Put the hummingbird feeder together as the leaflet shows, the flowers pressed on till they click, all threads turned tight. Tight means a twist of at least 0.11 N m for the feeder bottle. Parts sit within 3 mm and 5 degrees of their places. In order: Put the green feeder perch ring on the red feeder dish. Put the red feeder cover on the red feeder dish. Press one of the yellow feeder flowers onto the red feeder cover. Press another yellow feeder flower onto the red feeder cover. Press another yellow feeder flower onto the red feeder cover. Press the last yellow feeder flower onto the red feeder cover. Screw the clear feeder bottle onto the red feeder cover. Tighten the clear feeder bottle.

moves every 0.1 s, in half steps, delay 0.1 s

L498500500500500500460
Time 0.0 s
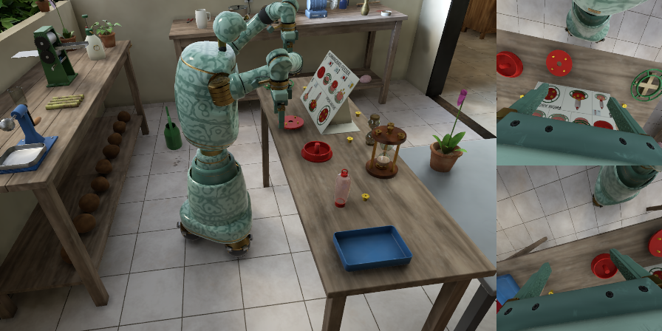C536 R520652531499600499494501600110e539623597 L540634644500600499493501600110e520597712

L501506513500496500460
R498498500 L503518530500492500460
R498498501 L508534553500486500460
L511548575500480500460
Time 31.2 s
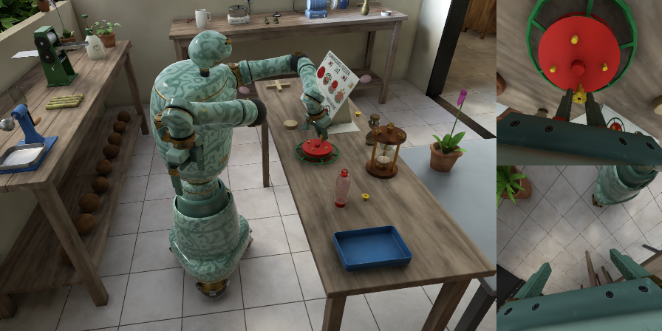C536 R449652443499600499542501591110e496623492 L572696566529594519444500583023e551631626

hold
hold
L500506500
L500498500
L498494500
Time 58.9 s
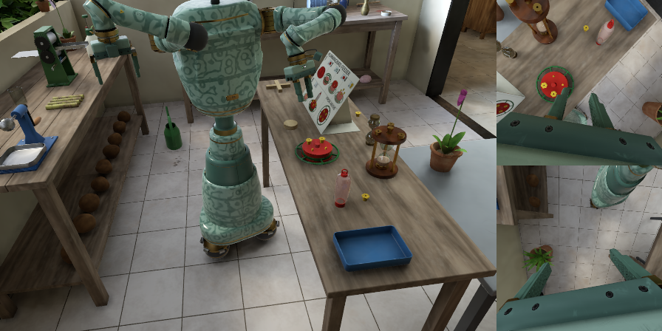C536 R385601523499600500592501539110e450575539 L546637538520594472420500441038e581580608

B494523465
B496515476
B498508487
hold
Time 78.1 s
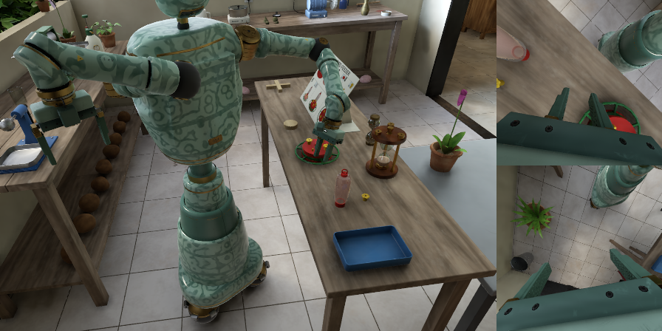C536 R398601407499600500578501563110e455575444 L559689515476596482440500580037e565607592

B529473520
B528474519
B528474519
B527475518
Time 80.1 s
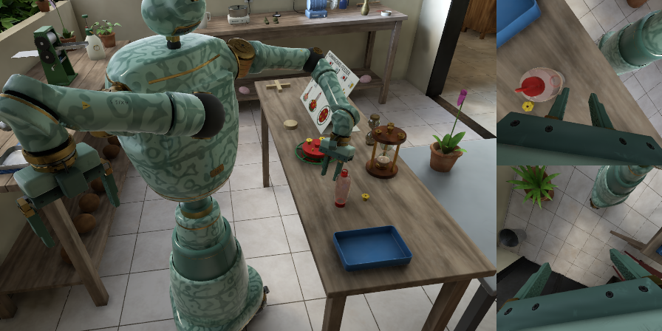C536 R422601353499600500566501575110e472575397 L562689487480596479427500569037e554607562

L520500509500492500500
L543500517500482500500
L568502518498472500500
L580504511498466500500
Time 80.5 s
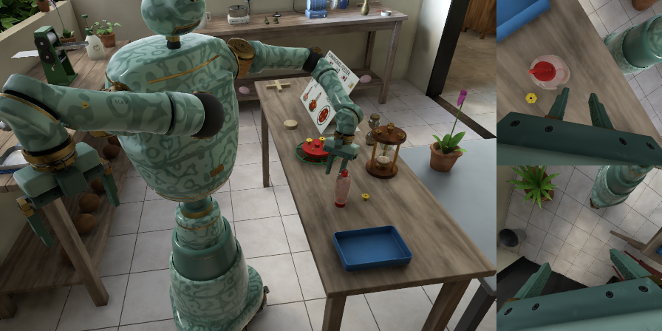C536 R422601353499600500566501575110e472575397 L567689489481596477422500562037e554607563

L585506496498462500500
L583510481496460501500
L577512461496460501500
L567514450496462501500
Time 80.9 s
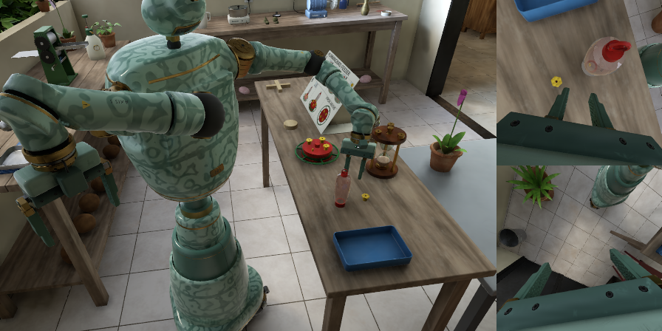C536 R422601353499600500566501575110e472575397 L585691487488595471408500539037e555609559

L551512450496470501500
L532510460498480500500
L516506475498488500500
L507502487
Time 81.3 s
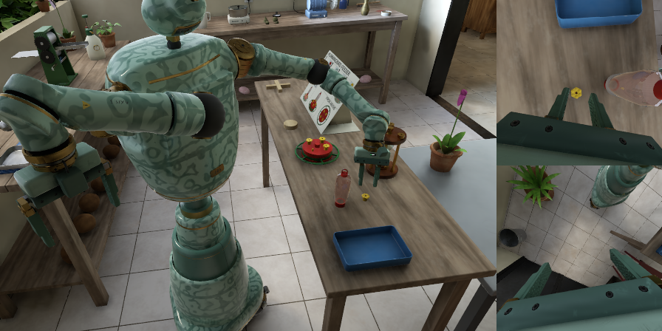C536 R422601353499600500566501575110e472575397 L595693478493594467402500521037e557614549

L503500497
hold
hold
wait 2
L497520505
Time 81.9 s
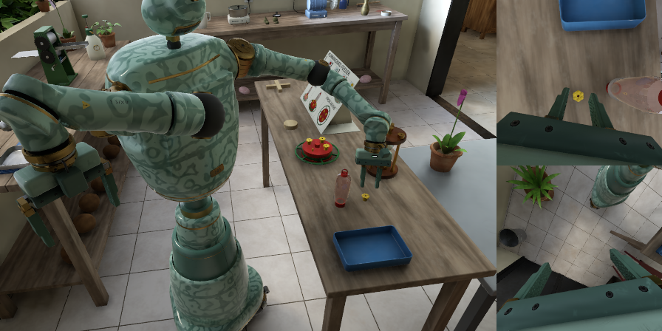C536 R422601353499600500566501575110e472575397 L595694477493594466402500520037e557615548

L495540511
L497556512
L501558506
L498550501
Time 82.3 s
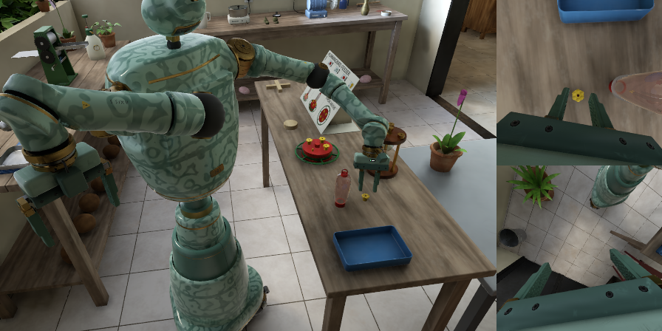C536 R422601353499600500566501575110e472575397 L595701479493594466402500520037e557618547

L498534501
L500516502
hold
L500500500
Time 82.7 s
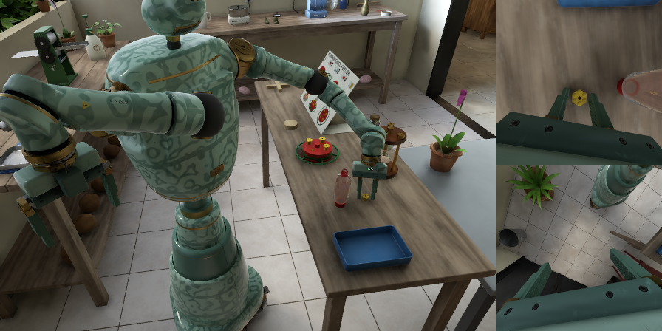C536 R422601353499600500566501575110e472575397 L595709479493594466402500520037e556622544

L498500500500498500463
hold
L500498500
hold
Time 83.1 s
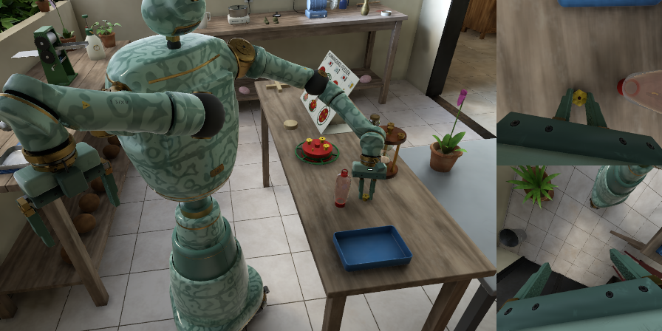C536 R422601353499600500566501575110e472575397 L595709479494594466402500519023e555622544

hold
hold
L500480502
L495460505
L477444519500498500500
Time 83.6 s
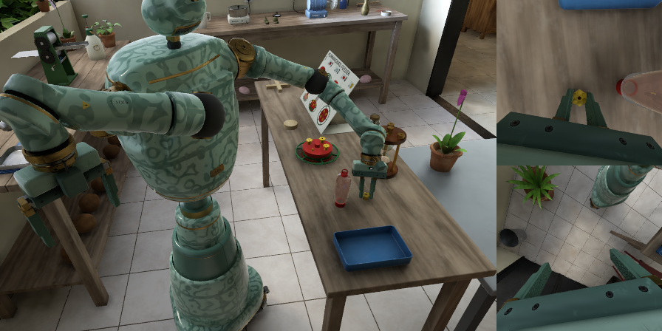C536 R422601353499600500566501575110e472575397 L595706479494594466402500519023e556621544

L456444537500494500500
L438450555500492500500
L425464564500490500500
L422474570500490500500
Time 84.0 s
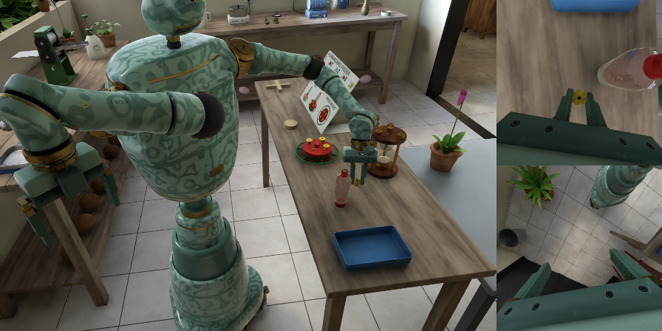C536 R422601353499600500566501575110e472575397 L585696487496594466401501514023e554613559

L421480572501492502500
L428482577501492502500
L435482583500492502500
L443480591500492502500
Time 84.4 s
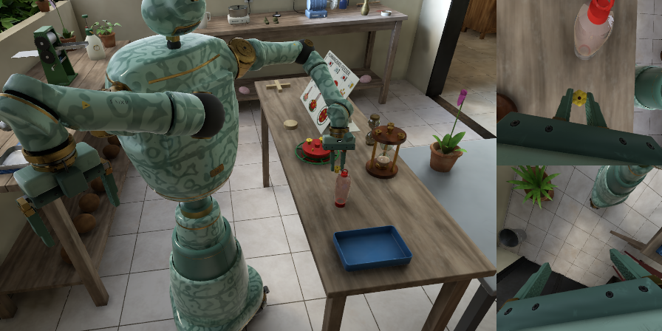C536 R422601353499600500566501575110e472575397 L570691503498594466400501508023e547603575

L452482596500492502500
L464482600500492500500
L471482602500492500500e444436544
L480484602500492502500
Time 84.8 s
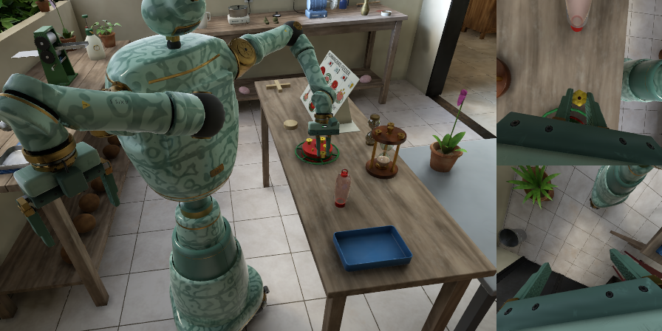C536 R422601353499600500566501575110e472575397 L562687523500594466400501502023e537589588

L484492601500492502500
L485510595500492500500
L489526582500492500500
L494534550500494500500
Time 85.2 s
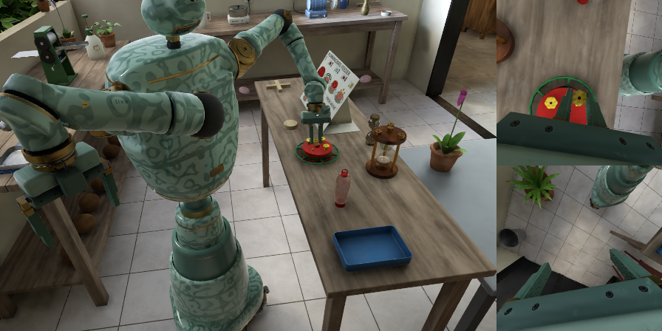C536 R422601353499600500566501575110e472575397 L558687543502594465400501496023e527579594

L497532520
L500522502
L500510500
L500504500
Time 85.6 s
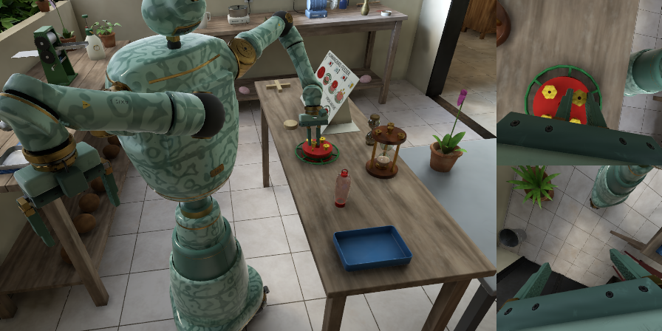C536 R422601353499600500566501575110e472575397 L558693548503594466400500494023e527581594

hold
hold
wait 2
L496508501
L496518501
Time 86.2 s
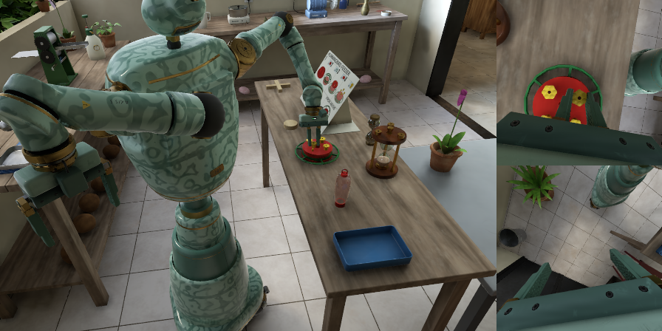C536 R422601353499600500566501575110e472575397 L558693548503594466400501494023e527581594

L496522501
L498518500
L500510500
L500504502
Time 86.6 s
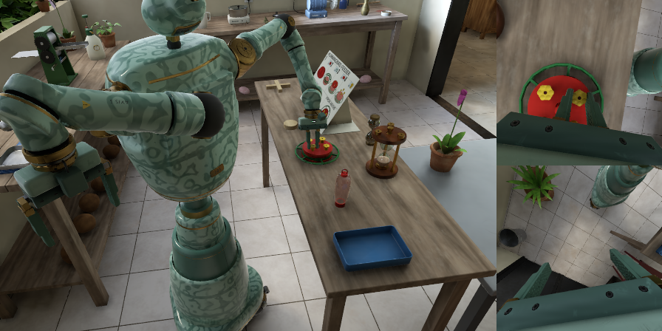C536 R422601353499600500566501575110e472575397 L558697548503594466400501494023e529584593

hold
hold
L500508498
L500516498
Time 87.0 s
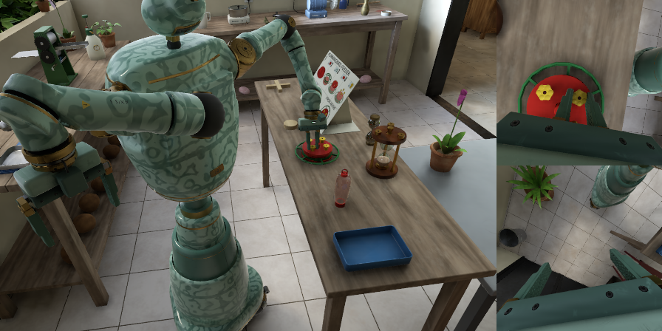C536 R422601353499600500566501575110e472575397 L558698548503594466400501494023e530584593

L500522500
L500526500
L500524500
L500518500501500502500
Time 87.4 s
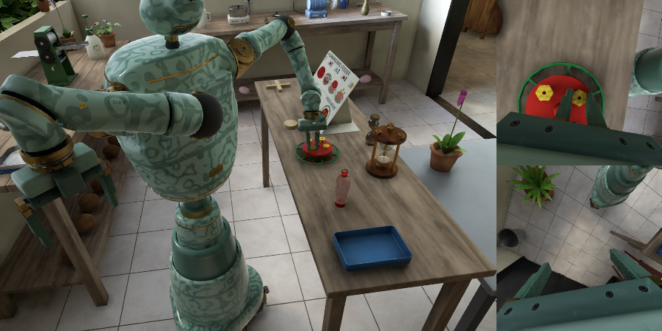C536 R421601353499600500566501575110e472575397 L557698548503594465400501493023e530585592

L500510500
L500502500
L500496500
L500492500
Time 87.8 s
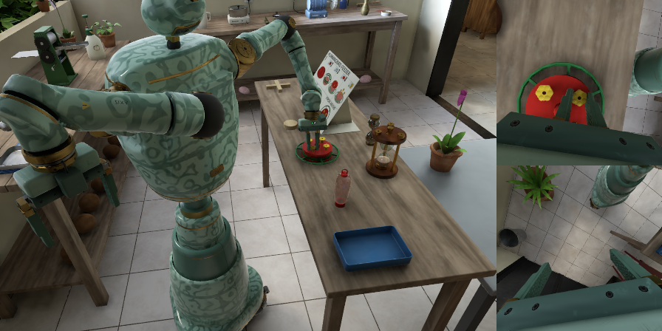C536 R422601353499600500566501575110e472575397 L558698548502594466400500493023e530585592

hold
L498494500
hold
hold
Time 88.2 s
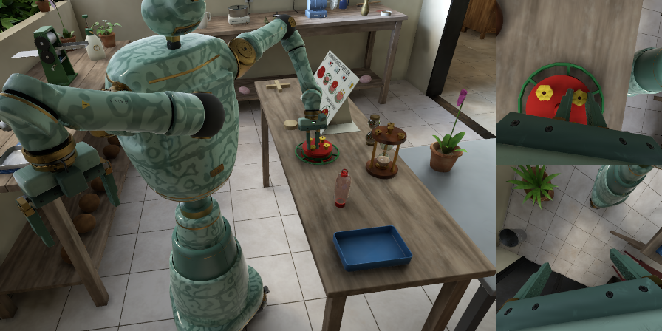C536 R422601353499600500566501575110e472575397 L558697548502594466400500494023e530584592

hold
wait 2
L500504500
L500510500500500500514
L500510502
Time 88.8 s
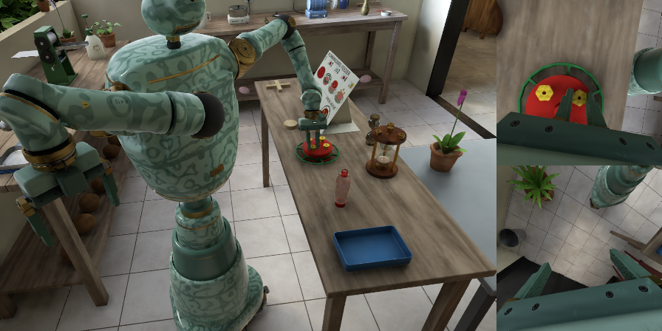C536 R422601353499600500566501575110e472575397 L558698548502594466400500493026e530584592

hold
L500500500
L500496500
L500478500
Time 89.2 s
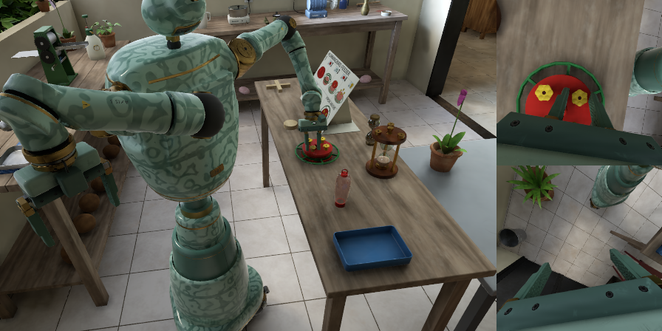C536 R422601353499600500566501575110e472575397 L558699548502594466400500493037e530585592

L500458498500498500500
L502442484503490503500e477468511
L504432466507482506530
L508438450508474508500
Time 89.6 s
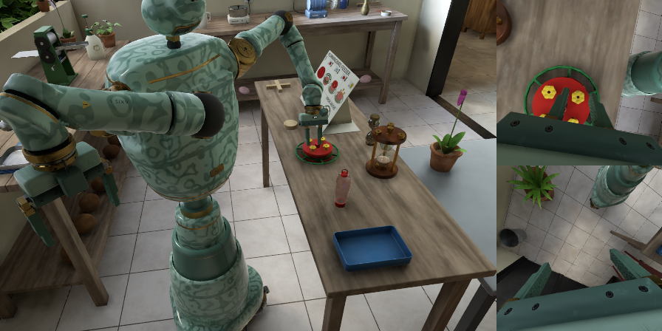C536 R422601353499600500566501575110e472575397 L558689546503594467401499489037e527580594

L510452441510470511500
L513458429510466511500
L515458421512464511500
L517458413512464509500
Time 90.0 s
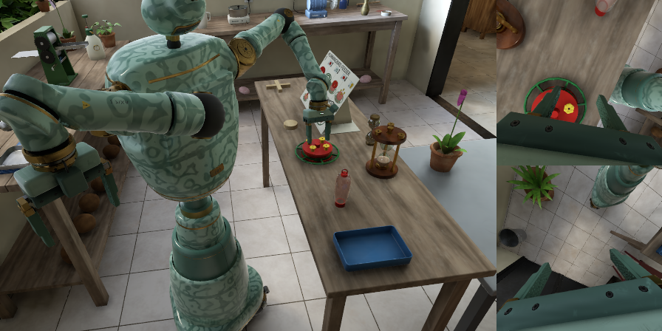C536 R422601353499600500566501575110e472575397 L560679532502597475406493467067e528578593

L516458405510464509500
L515458401510464509500
L515458403511464507500
L516464405511464507500
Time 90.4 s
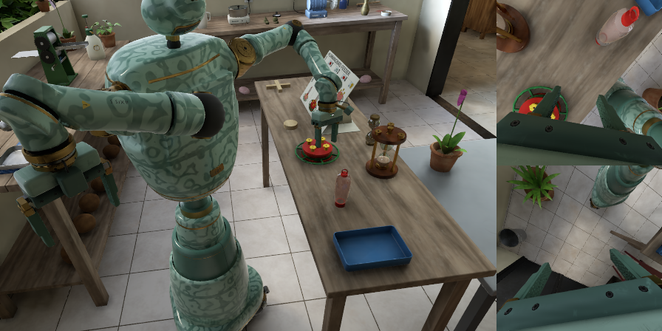C536 R422601353499600500566501575110e472575397 L563670512501599483418491444067e538588586

L516470405511462507500
L515476403511464505500
L515484401514464503500
L515494401512464503500
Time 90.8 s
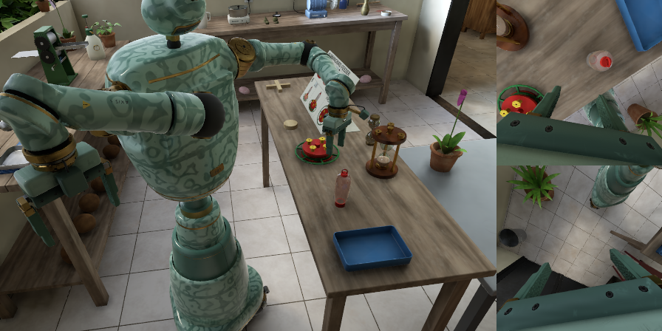C536 R422601353499600500566501575110e472575397 L567665492501600491435494424067e550603570

L515504405512466503500
L509508428508476502500
L505506452506484501500
L504504476502490499500
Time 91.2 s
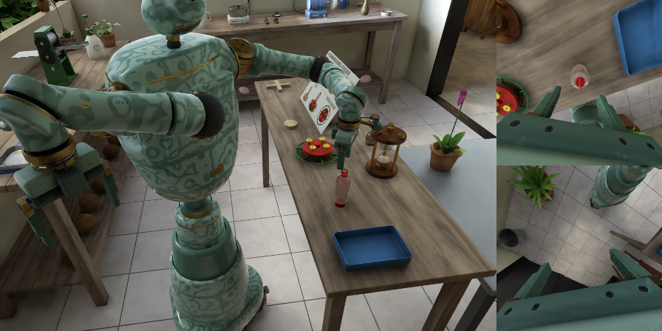C536 R422601353499600500566501575110e472575397 L569665475500600499453499412067e558611548

L502502490
hold
L498500500
hold
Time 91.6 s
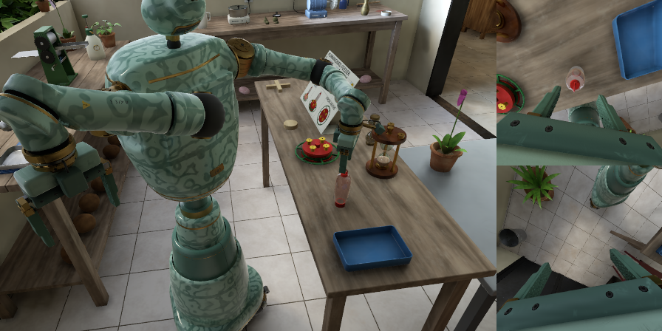C536 R422601353499600500566501575110e472575397 L570666472501600500456500410067e559612544

hold
hold
L506518510
L510538517
L507556514
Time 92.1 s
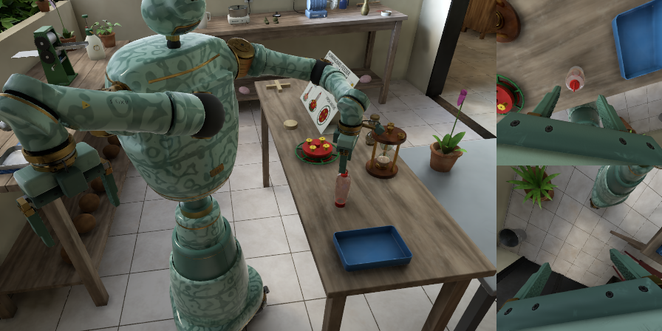C536 R422601353499600500566501575110e472575397 L570667473501600500456500410067e559613544

L503566505
L500570500
L500566500
L500550500500500500500
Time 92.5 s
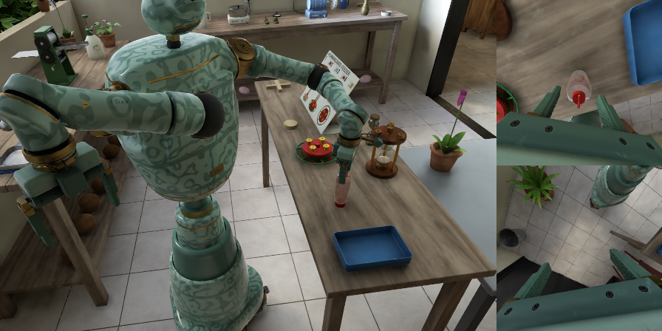C536 R422601353499600500566501575110e472575397 L571681475500600500456500410067e557618545

L500536502
L500518502
hold
hold
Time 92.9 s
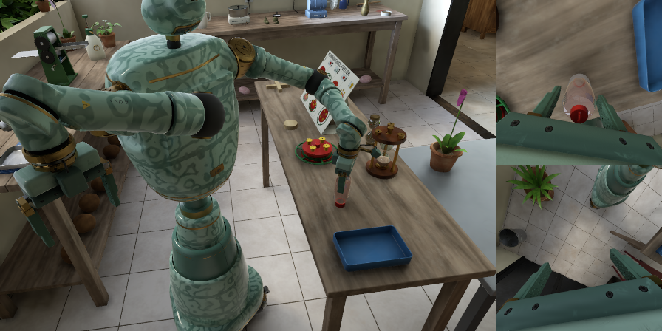C536 R422601353499600500566501575110e472575397 L571689475500600500456500410067e555622544

L498498500500500500478
hold
hold
hold
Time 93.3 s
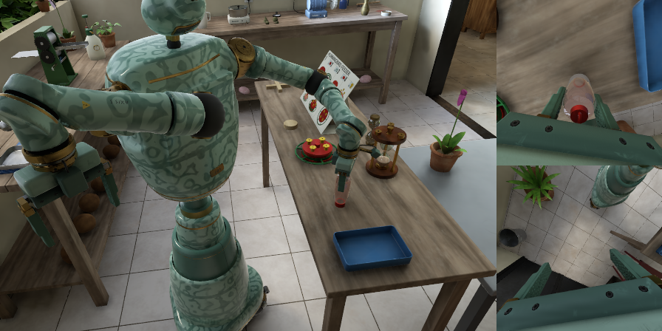C536 R422601353499600500566501575110e472575397 L571689475500600500456500410051e555622544

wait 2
L500478500
L499456504500498500500
L498440526500488500500
L493438554500476500500
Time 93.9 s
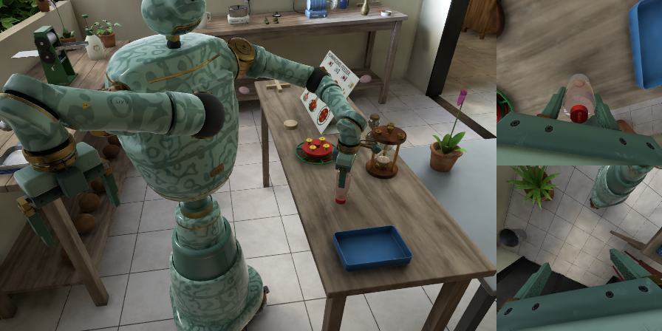C536 R422601353499600500566501575110e472575397 L571683475500600500457500410051e556620545

L492448576500468500500
L489464588500464500500
L488474600500462500500
L489478608500462502500
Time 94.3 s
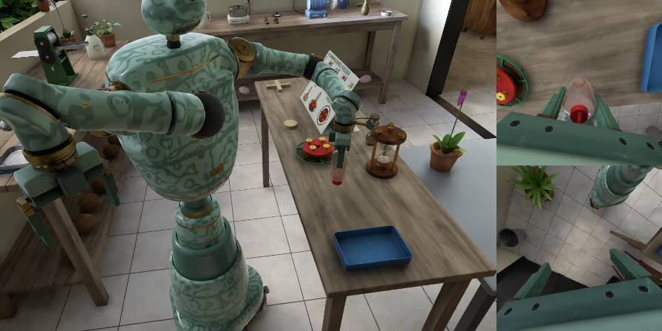C536 R422601353499600500566501575110e472575397 L570673491501600499479500402051e554613559

L489478615501464502500
L489480615502466500500
L488480612500466500500
L488480612500466500500
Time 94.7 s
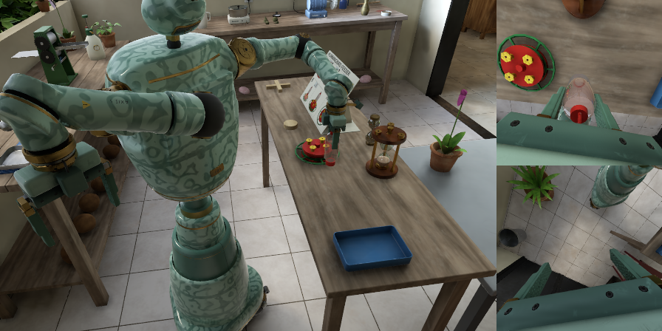C536 R422601353499600500566501575110e472575397 L568669515501600500505500400051e545599578

L487480614500466500500e431406556
L487480614501464502500e430416545
L489484608500462502500e432430533
L488492602502462500500e438444526
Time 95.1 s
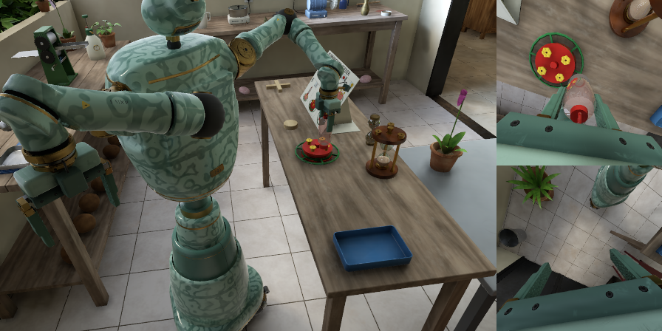C536 R422601353499600500566501575110e472575397 L566665538500600499531499405051e531579591

L490506592502464500500e450462519
L491520580502468500500
L496532550500478500500
L499534522500488500500
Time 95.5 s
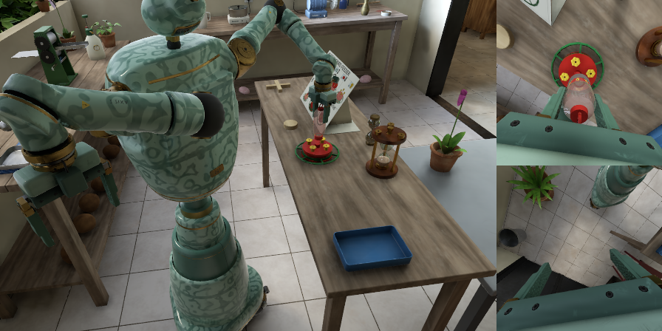C536 R422601353499600500566501575110e472575397 L564667556500600500553500415051e521570595

L499526504
L498514500
hold
hold
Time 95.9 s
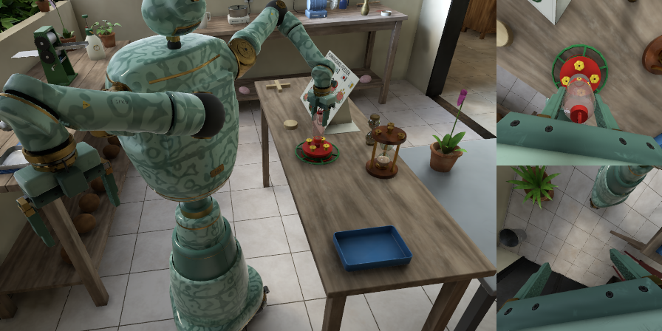C536 R422601353499600500566501575110e472575397 L564672557500600500556500417051e522571595

hold
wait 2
L501506496
L502512492
L501516494
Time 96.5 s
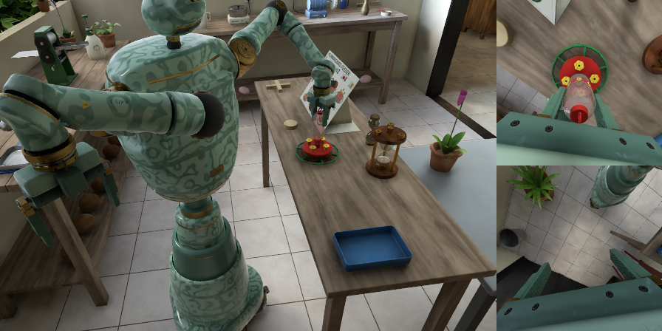C536 R422601353499600500566501575110e472575397 L564673557500600500556500417051e522572595

L500516498
L500514500
L500512500
L500508500
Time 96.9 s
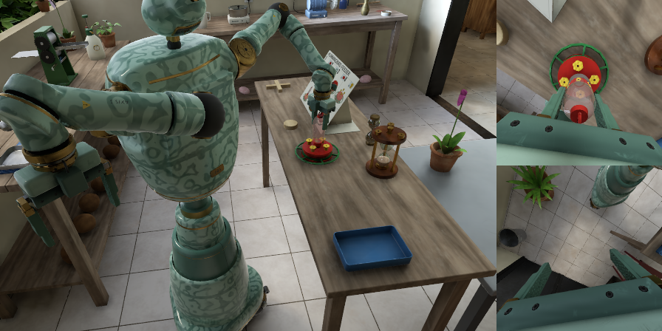C536 R422601353499600500566501575110e472575397 L564676556500600500556500417051e524574594

hold
hold
L500504500500516500500
L500504500500536500500
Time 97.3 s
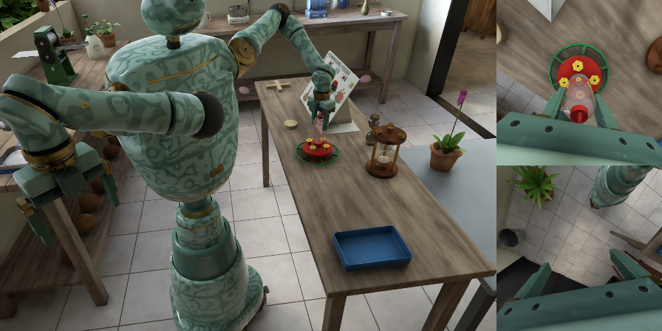C536 R421601353499600500566501575110e472575397 L564676556500600500556500417051e525574594

L500504500500566500500
L500504500500592500500
L500504500500606500500
L500504500500610500500
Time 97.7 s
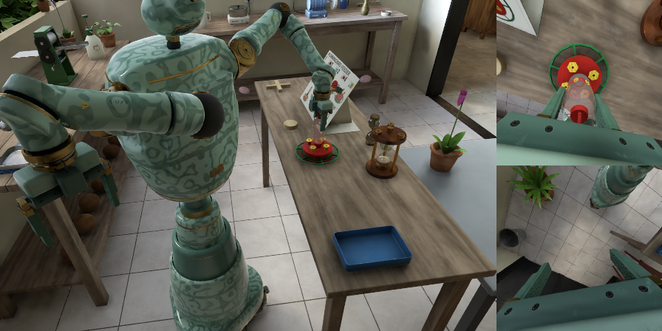C536 R421601353499600500566501575110e472575397 L564676556500600500516500401051e525573593

L500504500500610500500e505500497
L500504500500610500500
L500504502500610500500
L500504502500610500500
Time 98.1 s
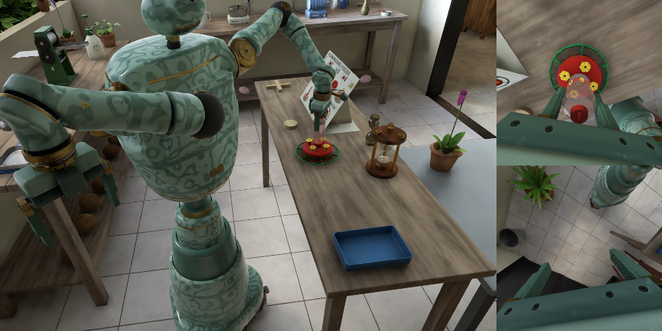C536 R421601353499600500566501575110e472575397 L564677556500600500441500419051e526572592

L500504502500610500500
L500504502500610500500
L500504502500612500500e502498499
L500504502500612500500
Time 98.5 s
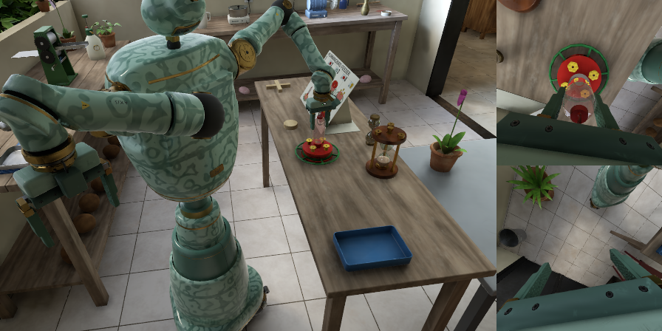C536 R421601353499600500566501575110e472575397 L564677556500600500401500483051e527570591

L500504502500612500500
L500504502500610500500
L500504502500610500500
L500504502500610500500
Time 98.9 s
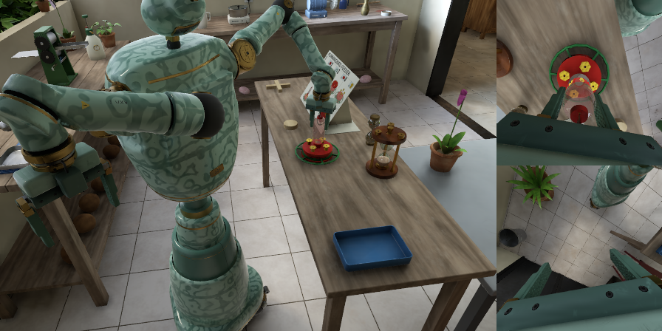C536 R421601353499600500566501575110e472575397 L564677556500600500419500558051e528569590

L500504502500610500500
L500504502500610500500e505498495
L501504502500612500500
L501504502500604500513
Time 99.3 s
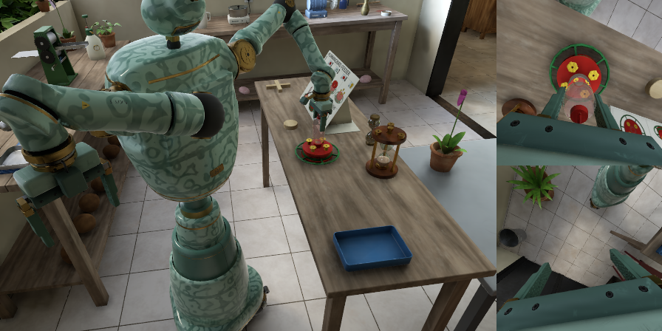C536 R421601353499600500566501575110e472575397 L564677556500600500484500599051e529567589

L500504502500568500500
L500504500
hold
L500498500500492500500
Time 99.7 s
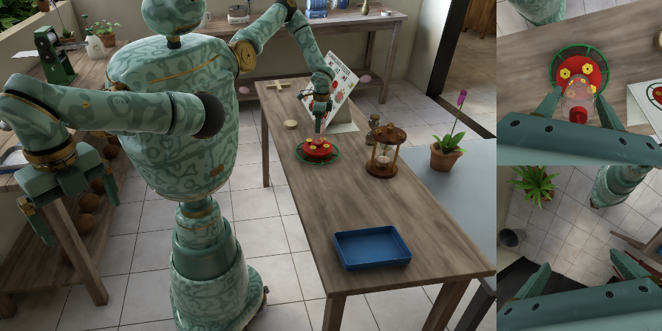C536 R422601353499600500566501575110e472575397 L564678556500600500532500595064e530567588

L500498500500458500500
L500498500500418500500e494508507
L500498500500396500500
L498498501500394500500
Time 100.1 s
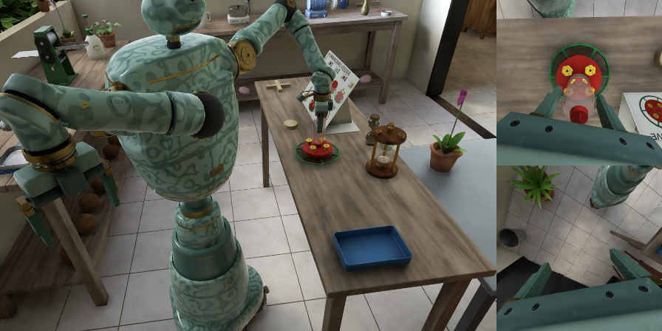C536 R422601353499600500566501575110e472575397 L564678556500600500504500600064e530568589

L498500501500394500500
L500500500500392500500
L500500500500392500500
L500498500500392500500e492510508
